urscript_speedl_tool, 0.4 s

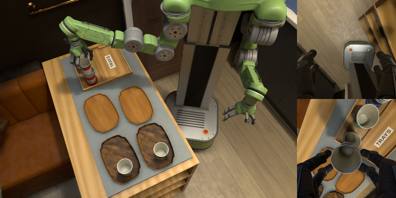R -385 1031 875, 1 100 -1, 52 0 86, 63, tips 19 -40 147, 18 38 147, -18 38 147, -18 -39 147. L 450 1152 578, 0 100 0, -99 0 16, 126, tips 18 74 147, 18 -74 147, -18 -74 147, -18 74 147. Base. Camera 2048, -2 85 52, 100 2 0

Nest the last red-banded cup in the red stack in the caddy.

speedl(in_tool([0.042, 0.041, 0.017, 0.00, 0.00, 0.00]), a=5) # right
rq_move(134) # right
set_thumb([0.000, 0.000, 0.000]) # right
set_index([0.000, 0.000, 0.000]) # right
set_middle([0.000, 0.000, 0.000]) # right
set_ring([0.000, 0.000, 0.000]) # right
speedl(in_tool([-0.001, 0.000, 0.000, 0.00, 0.00, 0.00]), a=5) # left
rq_move(0) # left
set_thumb([0.000, 0.000, 0.000]) # left
set_index([0.000, 0.000, 0.000]) # left
set_middle([0.000, 0.000, 0.000]) # left
set_ring([0.000, 0.000, 0.000]) # left
set_base([0.000, 0.000, 0.000])
